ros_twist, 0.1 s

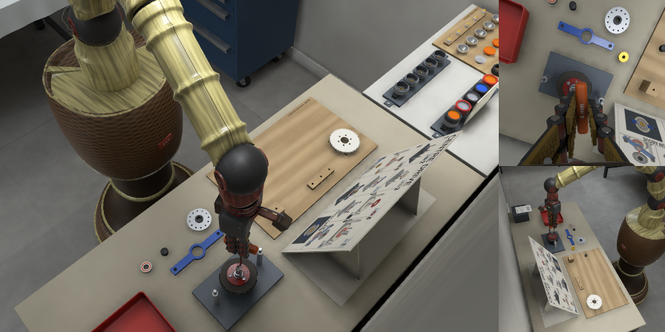R 671 -212 195, 0 -1 -100, -26 96 -1, 14. Base. Camera 908 -507 1039, -34 45 -83, 79 61 1

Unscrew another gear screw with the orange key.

twist: {linear: {x: -0.005, y: 0.000, z: 0.001}, angular: {x: -0.01, y: 0.00, z: 1.04}}
gripper: {position: 0.000}
cmd_vel: {linear: {x: 0.000, y: 0.000}, angular: {z: 0.00}}
